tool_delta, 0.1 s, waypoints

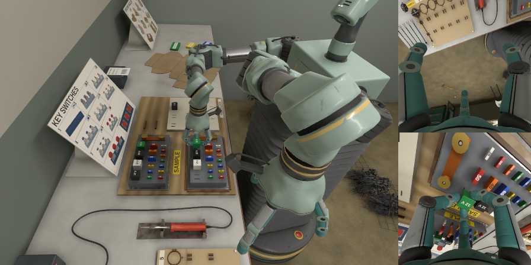R 14 669 639, -1 100 0, 2 0 -100, 25, tips 0 -19 144, 20 9 146, -19 9 145. L 148 401 202, 0 100 0, -21 0 98, 142, tips 0 82 147, 71 -41 147, -71 -41 147. Base. Camera 754, 3 70 72, 100 -4 0

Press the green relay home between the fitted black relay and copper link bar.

R500500500500500500485t500500500i493498497m508498497 L500501500500500500500 B500501500
